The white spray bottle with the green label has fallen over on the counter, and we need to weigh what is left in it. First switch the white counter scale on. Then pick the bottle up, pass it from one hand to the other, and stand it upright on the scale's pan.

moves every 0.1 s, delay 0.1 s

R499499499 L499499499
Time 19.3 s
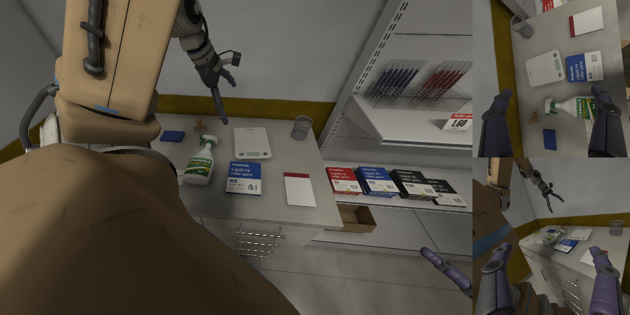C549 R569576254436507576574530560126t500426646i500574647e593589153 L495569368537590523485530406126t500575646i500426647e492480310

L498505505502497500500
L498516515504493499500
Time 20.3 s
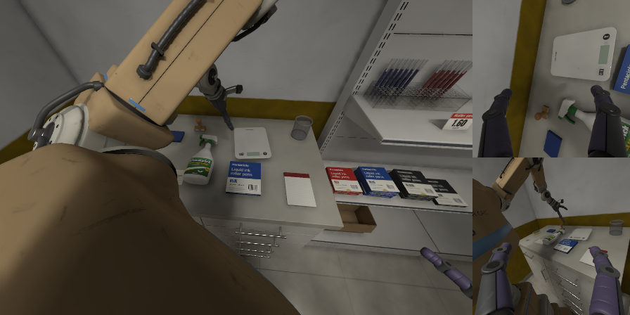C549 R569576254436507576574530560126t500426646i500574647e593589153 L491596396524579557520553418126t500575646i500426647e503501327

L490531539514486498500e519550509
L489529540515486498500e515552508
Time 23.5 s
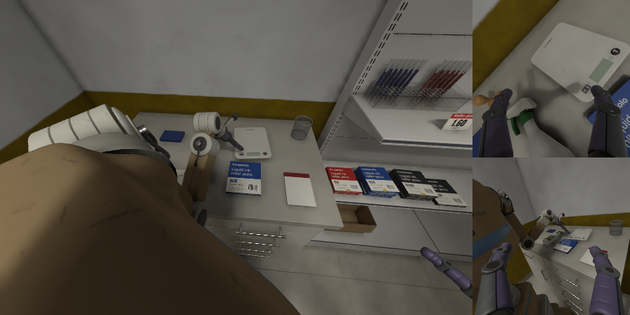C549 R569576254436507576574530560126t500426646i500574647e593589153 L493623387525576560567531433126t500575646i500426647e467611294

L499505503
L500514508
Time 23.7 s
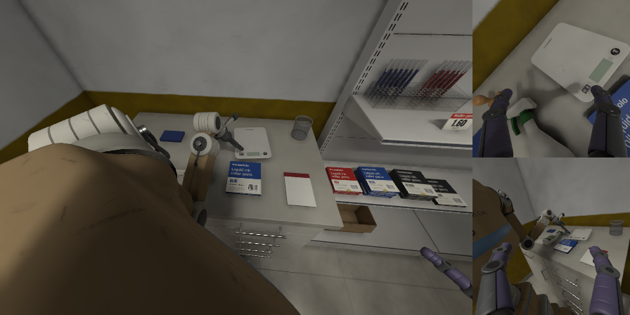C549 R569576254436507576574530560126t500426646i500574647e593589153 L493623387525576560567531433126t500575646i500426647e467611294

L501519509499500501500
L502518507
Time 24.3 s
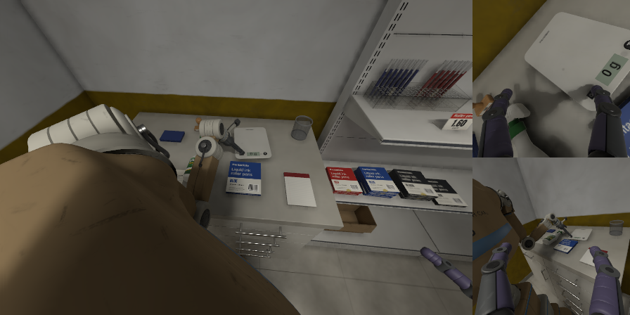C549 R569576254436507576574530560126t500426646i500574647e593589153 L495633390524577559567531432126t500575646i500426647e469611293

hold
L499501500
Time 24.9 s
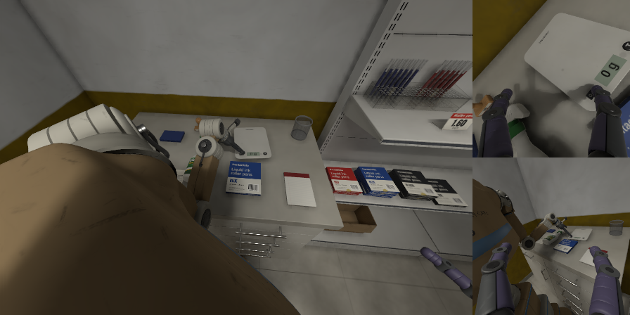C549 R569576254436507576574530560126t500426646i500574647e593589153 L494631390524577558567530432126t500575646i500426647e469611293

L482480488494490497500
L476489485492487496500
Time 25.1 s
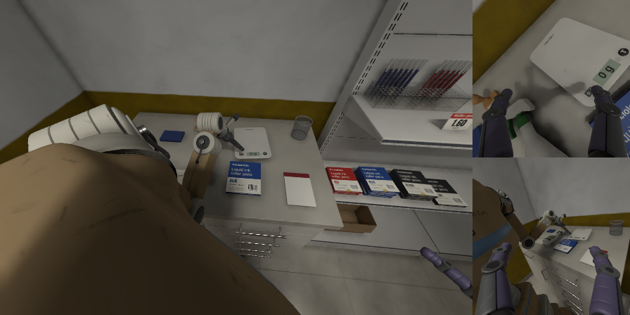C549 R569576254436507576574530560126t500426646i500574647e593589153 L492625388522579558571528435126t500575646i500426647e464611297

L475493484491485496500
L474495483491484496500
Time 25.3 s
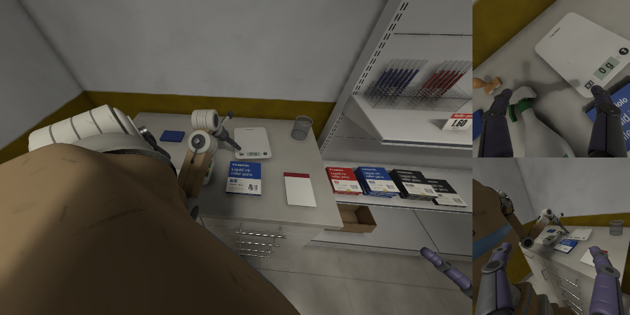C549 R569576254436507576574530560126t500426646i500574647e593589153 L487624385519581555578522441126t500575646i500426647e460611298

L474497483491484495500
L474499483491485495500
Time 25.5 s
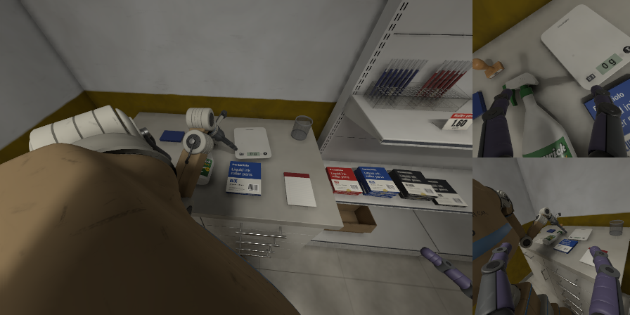C549 R569576254436507576574530560126t500426646i500574647e593589153 L482623381515584552585516450126t500575646i500426647e456611298

L474501483491485496500
L475503484491485496500
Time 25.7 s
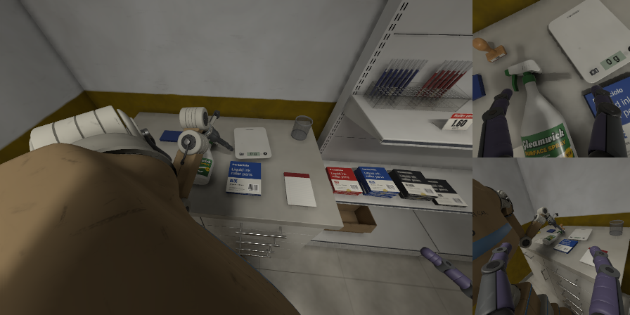C549 R569576254436507576574530560126t500426646i500574647e593589153 L477623378513587548591509459126t500575646i500426647e454611298

L478504485492487497500
L480505487493488497500
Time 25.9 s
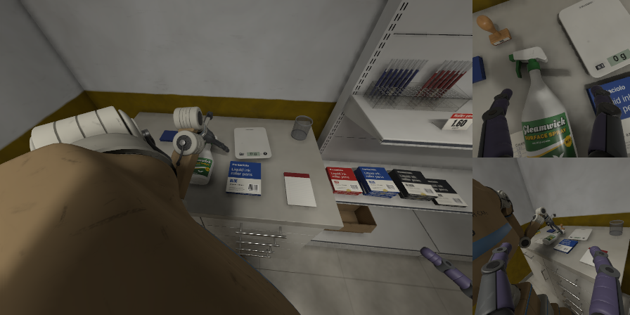C549 R569576254436507576574530560126t500426646i500574647e593589153 L472624374511589544595504468126t500575646i500426647e451611297

L482505489494489498500
L485505490494491498500
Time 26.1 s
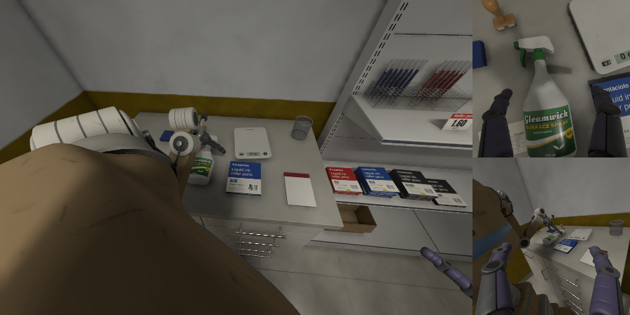C549 R569576254436507576574530560126t500426646i500574647e593589153 L468625372509591540597501476126t500575646i500426647e450611296

L487504492495493498500
L491503494497495499500
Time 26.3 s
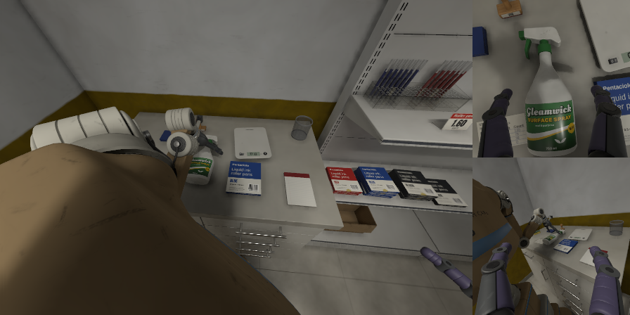C549 R569576254436507576574530560126t500426646i500574647e593589153 L465627370508592537598499482126t500575646i500426647e449611295

hold
hold
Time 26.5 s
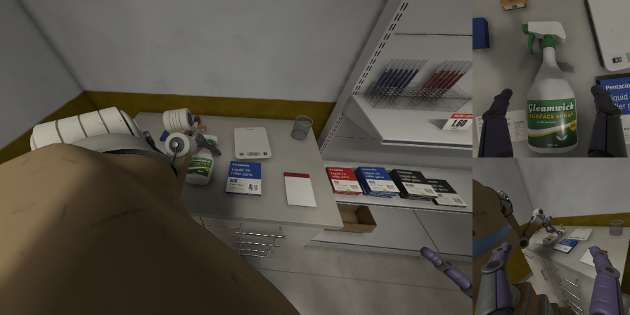C549 R569576254436507576574530560126t500426646i500574647e593589153 L463627369508593536599498485126t500575646i500426647e449611294

hold
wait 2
L498498499
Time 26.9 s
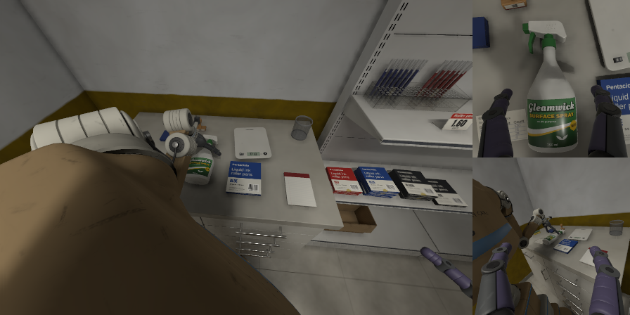C549 R569576254436507576574530560126t500426646i500574647e593589153 L463627369507593536599498485126t500575646i500426647e448611294

hold
hold
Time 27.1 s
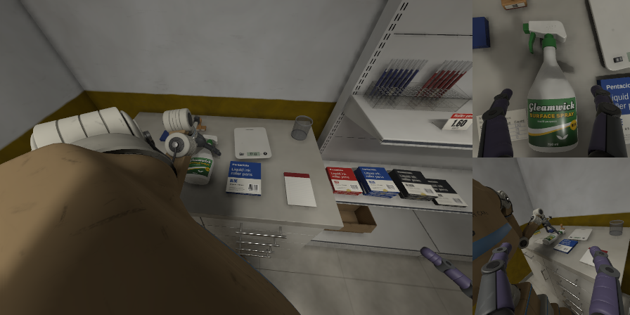C549 R569576254436507576574530560126t500426646i500574647e593589153 L463627369507593536599498485126t500575646i500426647e448611294

L499501499t500499500i500501500
L499509495500500499500t500495500i500505500
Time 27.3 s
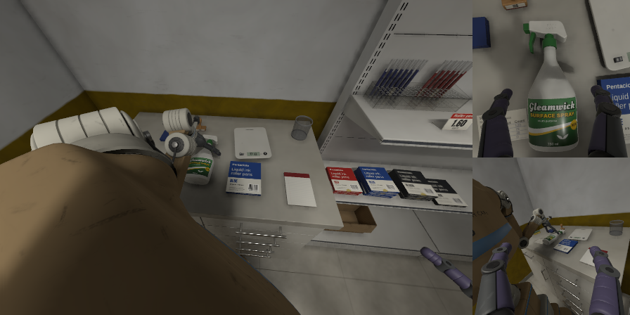C549 R569576254436507576574530560126t500426646i500574647e593589153 L463627369507593536599498485126t500575646i500426647e448611294

L498517491t500495500
L498520490t500495501i500507502
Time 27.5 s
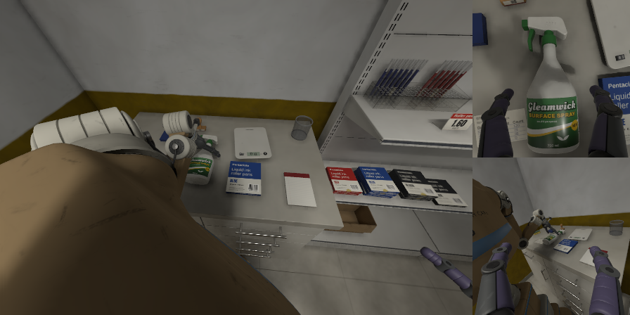C549 R569576254436507576574530560126t500426646i500574647e593589153 L463630367508593536599497485125t500571646i500430647e449611292

L498520491500499500500t500484504i500524505
L498518492t500495502i500509502
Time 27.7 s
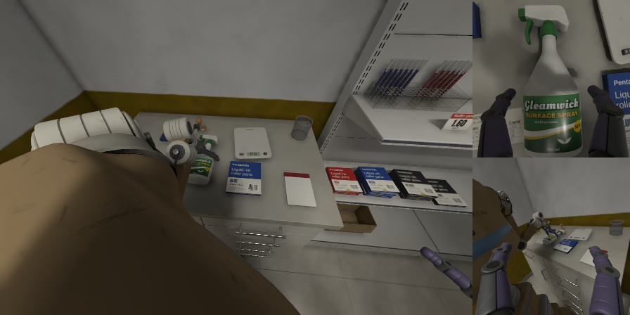C549 R569576254436507576574530560126t500426646i500574647e593589153 L463634366508593536599497485118t500568647i500433648e450612288

L499513493t500489502i500519502
L499507495t500509497i500487496
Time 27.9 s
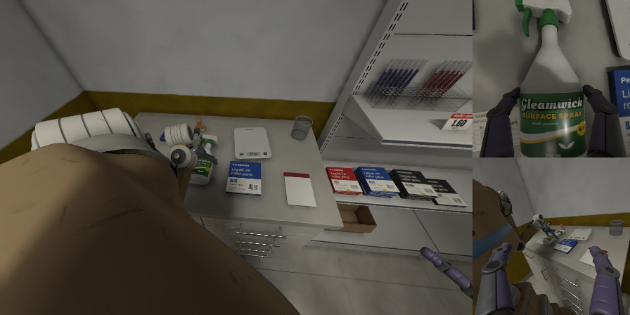C549 R569576254436507576574530560126t500426646i500574647e593589153 L463638364508593536599497486102t500561649i500442650e451612284

Li500484495
Lt500510497i500483495
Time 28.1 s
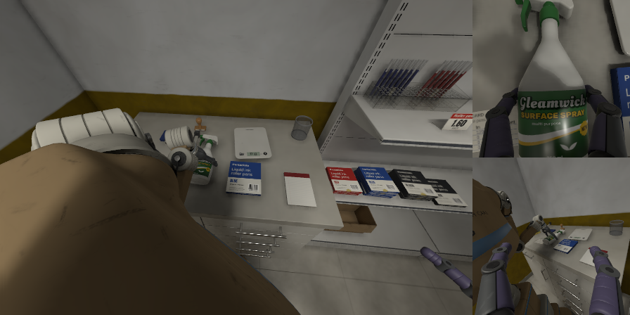C549 R569576254436507576574530560126t500426646i500574647e593589153 L463639363508593536599497486107t500564648i500439649e452612282

Lt500503499i500495498
hold
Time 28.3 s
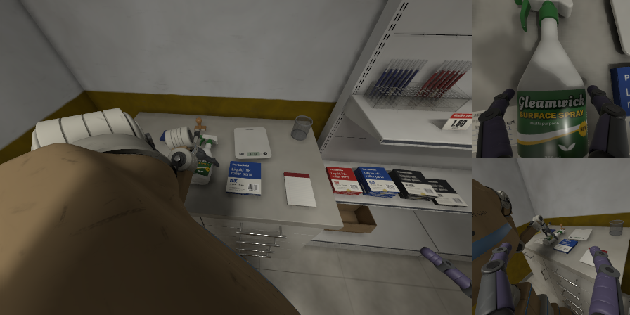C549 R569576254436507576574530560126t500426646i500574647e593589153 L462639363508593536599497486124t500569646i500429646e452612282

Rt500505500i500494500 Lt500492500i500508501
Rt500512500i500488500 Lt500485500i500514501
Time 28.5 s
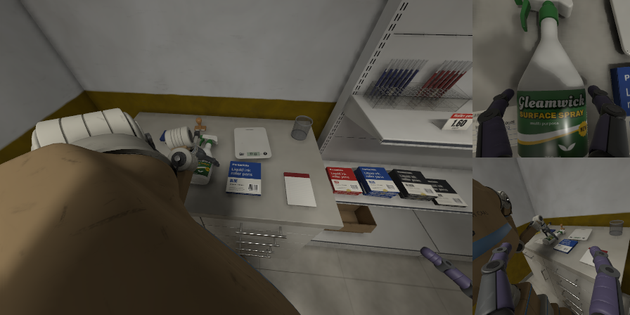C549 R569576254436507576574530560126t500426646i500573647e593589153 L462639363508593536599497486122t500569646i500430646e452612282

Rt500511500i500489500 Lt500489500i500514501
Rt500509499i500491499 Lt500494500i500512500
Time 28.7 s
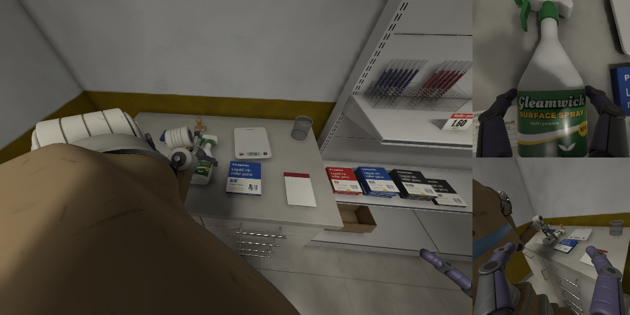C549 R569576254436507576574530560114t500434646i500564647e593589153 L462639363508593536599497486103t500559646i500439647e452612282

Rt500500501i500495501 Lt500503501i500504501
Rt500513503i500477502 Lt500490502i500524501
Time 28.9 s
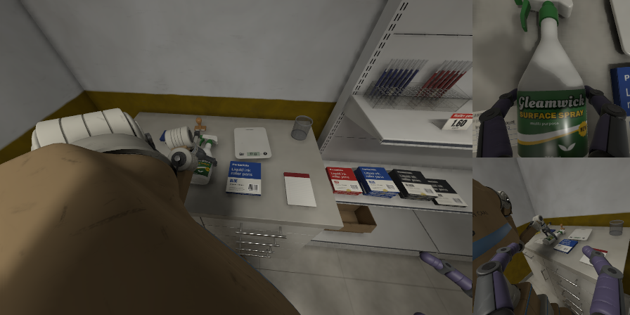C549 R569576254436507576574530560104t500439646i500559647e593589153 L462639363508593536599497486098t500558646i500443646e452612282

Rt500500499i500499500 Lt500473501i500544496
Rt500500498 Lt500465499i500555490
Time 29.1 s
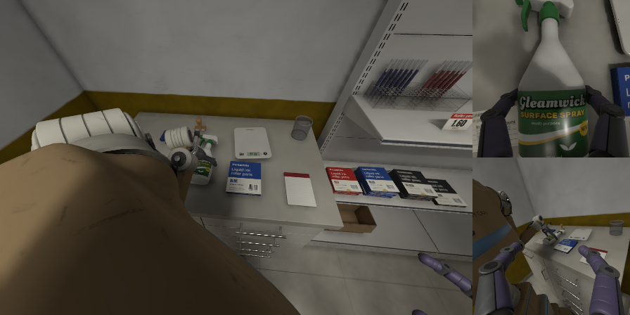C549 R569576254436507576574530560089t500444648i500549649e593589153 L462639363508593536599497486096t500558647i500445647e452612282

Rt500496498 L500497500t500465498
L502488501t500460495i500557485
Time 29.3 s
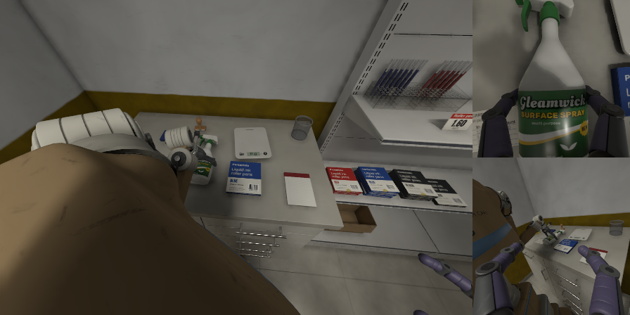C549 R569576254436507576574530560097t500441646i500555648e593589153 L462639363508593536599497486094t500558647i500446647e452612282

L505478503502501500500
L516474509505502500500
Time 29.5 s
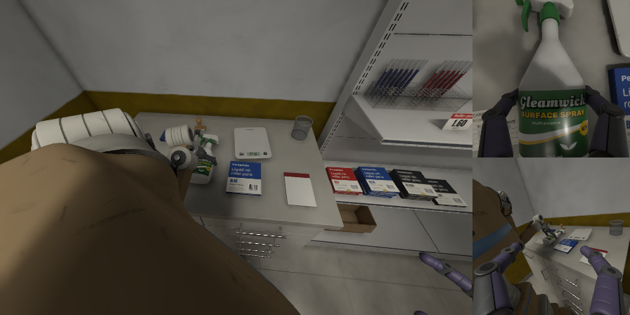C549 R569576254436507576574530560100t500441646i500557647e593589153 L463637364508593536599497486094t500557647i500446647e451612283

L528474513508504500500t500461495
L539475517511505500500
